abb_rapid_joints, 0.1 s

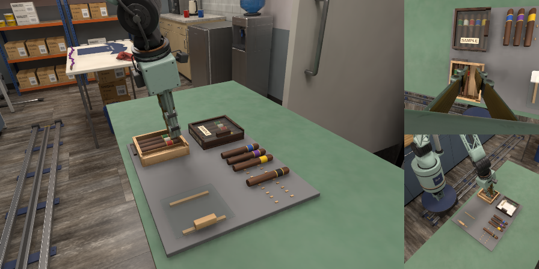R joints 2 31 114 26 28 -21, 770 47 901, 17 20 -96, -3 -98 -21, 23. Torso joints 22. Camera 586 -638 1261, 33 81 -49, 91 -40 -5
MoveAbsJ [1.7,31.0,113.5,25.8,28.3,-20.8], vmax, fine, tool0;
g_MoveTo 23.0;
Set_torso [22.0];

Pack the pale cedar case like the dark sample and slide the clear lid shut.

MoveAbsJ [2.1,33.1,108.7,18.3,27.3,-15.2], vmax, fine, tool0;
